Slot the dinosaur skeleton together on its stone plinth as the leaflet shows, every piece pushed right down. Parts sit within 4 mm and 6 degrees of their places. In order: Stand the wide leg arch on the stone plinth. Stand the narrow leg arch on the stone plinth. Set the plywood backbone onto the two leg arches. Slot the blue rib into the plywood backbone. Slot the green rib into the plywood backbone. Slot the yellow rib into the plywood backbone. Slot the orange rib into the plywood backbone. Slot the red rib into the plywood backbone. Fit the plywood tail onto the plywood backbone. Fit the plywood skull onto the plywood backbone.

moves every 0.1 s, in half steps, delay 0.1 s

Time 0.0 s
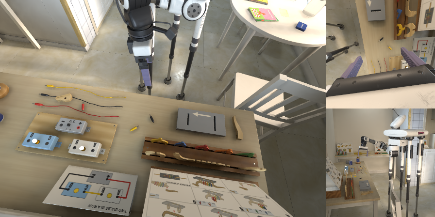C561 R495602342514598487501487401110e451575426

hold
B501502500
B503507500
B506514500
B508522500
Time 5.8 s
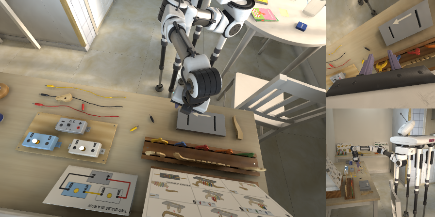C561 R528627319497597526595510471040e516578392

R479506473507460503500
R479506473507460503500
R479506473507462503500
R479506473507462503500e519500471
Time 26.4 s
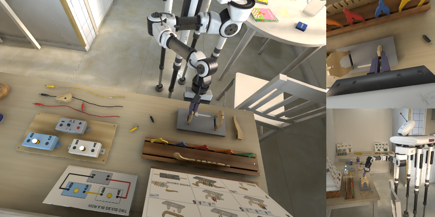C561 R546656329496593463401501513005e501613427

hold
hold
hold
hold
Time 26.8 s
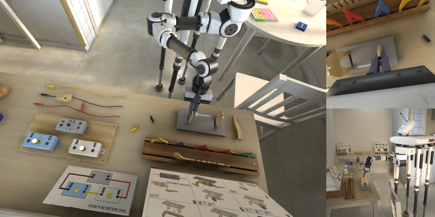C561 R546656329495593463401500513014e501613427

hold
R500496500
R500474500
R500450496500502500500e500466491
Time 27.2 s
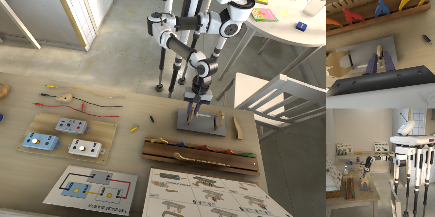C561 R546656330495593463401500513020e501612426

R502436486500512500500
R505436474500522500512
R507458464501530498500
R508484457501536498500
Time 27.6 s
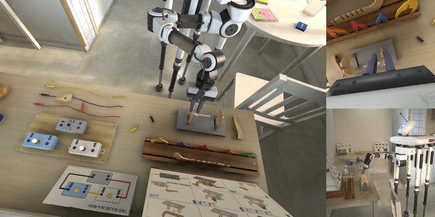C561 R546644327492593464402500521020e501605422

R507500453500538500500
R508502451500540500500e518478434
R509500454502540501500e524474430
R509500454502538501500
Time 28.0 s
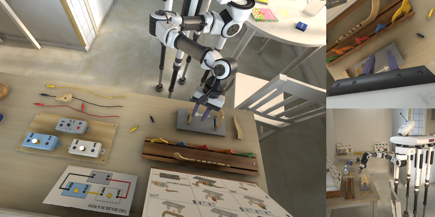C561 R548642316482593469414501551032e506599404

R509500454500538500500
R508500456500540500500
R510502456500540500500
R511502455500538500500
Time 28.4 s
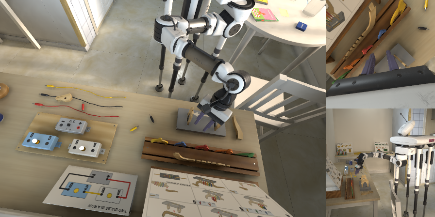C561 R550642306474594476432500573032e512597390

R509500454500538500500e535492443
R508500456500538500500e541490441
R510502456500540500500e542494444
R511502455500540500500e543500447
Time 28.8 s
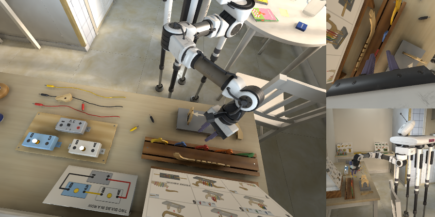C561 R552643297469594485455500589032e521596378

R511502455500538500500e548498445
R512502457500538500500e548498449
R512502457500538500500e554482451
R510504456500538500500e557478453
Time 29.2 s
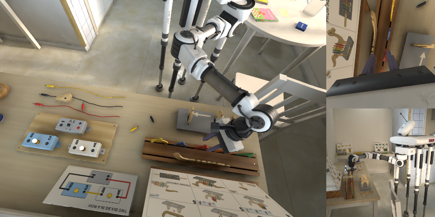C561 R554643287466594495483499599032e531594367

R511506455499538502500
R511516459500536500500
R507538473500526500500
R505556485498514499500
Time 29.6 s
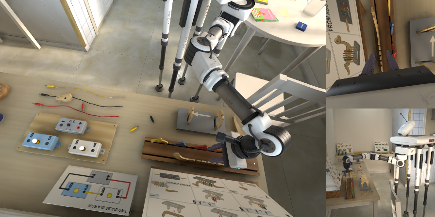C561 R556645279466594504507498600032e541594359

R501566494
R498568499499500502500e500528496
R499570502
R502568501
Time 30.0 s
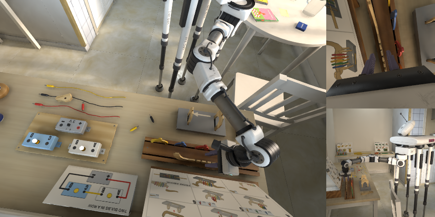C561 R557660277465594506514499599032e543603357

R500560500
R500548500
R500526500
R500508500
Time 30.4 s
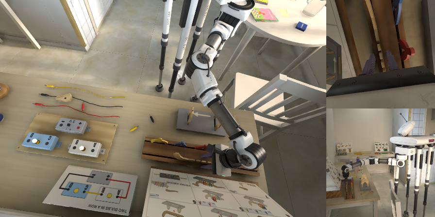C561 R557671277466594506513499599032e543608357

hold
hold
R500500500500500500468
hold
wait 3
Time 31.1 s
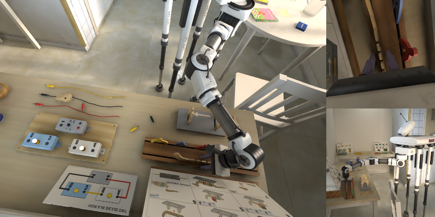C561 R557672277465594506513499599031e543608357

hold
hold
hold
R500488500
R500466500
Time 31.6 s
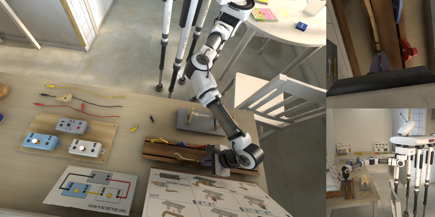C561 R557672277466594506513499599005e543608357

R500438500e500462500
R501414498
R500400500
R500396500
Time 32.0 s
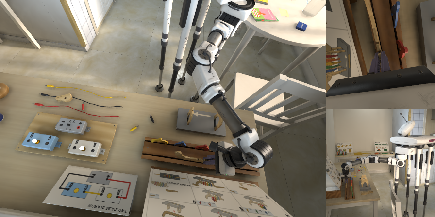C561 R557657277465594505513499599005e543599357

R500402511e501444507
R502414531e486432522
R503438558e463440541
R505468585e442464553
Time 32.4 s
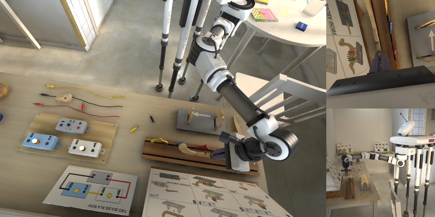C561 R557640280465594505513499599005e542590359

R506490601e436474562
R507496605e442462569
R506496607e451458568
R506496607503502499500e453470567
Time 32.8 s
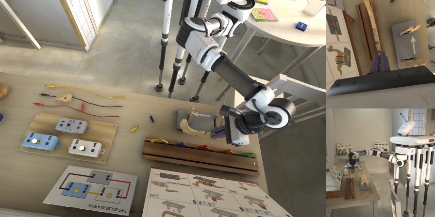C561 R558635300465593505513500599005e530582372

R507498605e457482564
R506498601e462486562
R506506581e470492550
R504520550
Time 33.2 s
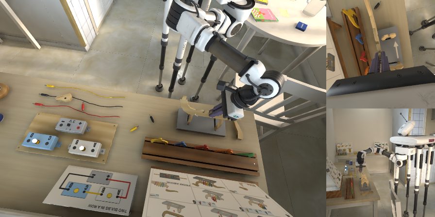C561 R559634324464593505513500599005e519576388

R501524522
R501516507
hold
hold
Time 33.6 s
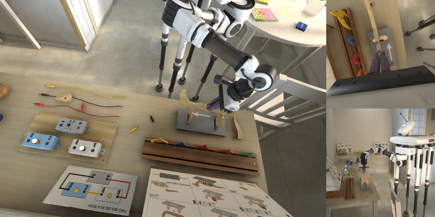C561 R560638329465593506514499599005e518577390

hold
R502514501498500499500
R503526503
R501530503
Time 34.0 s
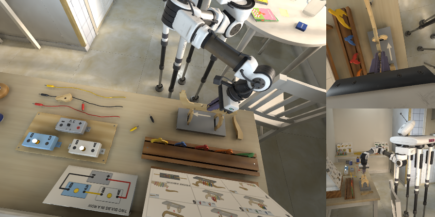C561 R560640329465594505514499599005e517579389

R502526501
R502526501
R500524500
R498524499
